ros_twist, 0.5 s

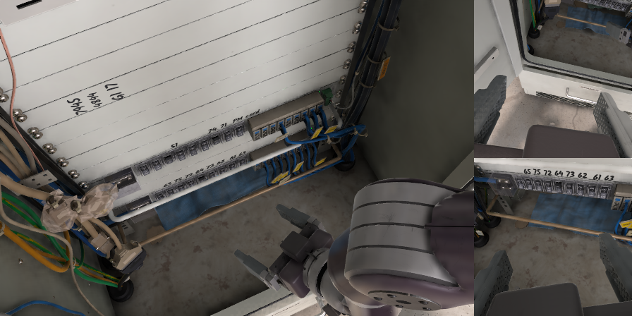R 441 -321 757, 68 -48 -56, -58 -81 -1, 94. L 432 30 934, 45 -61 -66, -82 -57 -4, 94. Camera 426 -113 1522, 9 -41 -91, -99 -12 -5

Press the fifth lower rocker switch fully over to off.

finished: true
